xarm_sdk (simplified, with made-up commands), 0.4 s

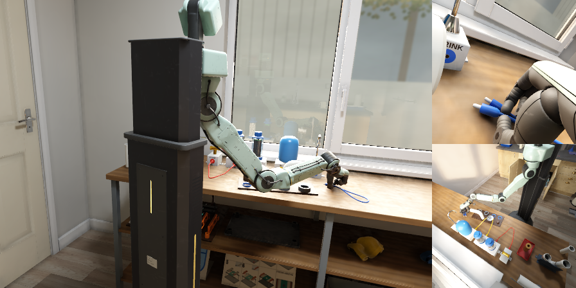R 746 -375 7, 30 8 -95, 91 -33 26, 0, tips 22 45 129, 25 66 131, 8 53 90, -13 48 80. Base. Camera -767 -609 542, 82 53 -23, 55 -84 4
arm.set_servo_cartesian([745.8, -374.9, 6.7, 164.8, -9.6, 72.7])
arm.set_gripper_position(0)
arm.move_thumb(21.9, 44.8, 129.2)
arm.move_index(24.6, 66.2, 130.8)
arm.move_middle(8.1, 52.5, 89.8)
arm.move_ring(-13.4, 48.4, 79.5)
base.move(0.0, 0.0, 0.0)

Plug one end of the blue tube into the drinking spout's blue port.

arm.set_servo_cartesian([746.1, -374.9, 5.0, 165.0, -9.6, 72.7])
arm.move_thumb(24.8, 66.1, 116.4)
arm.move_index(28.6, 46.7, 118.0)
arm.move_middle(8.1, 52.0, 86.2)
arm.move_ring(-13.4, 48.4, 76.0)
base.move(0.1, 0.0, 0.0)
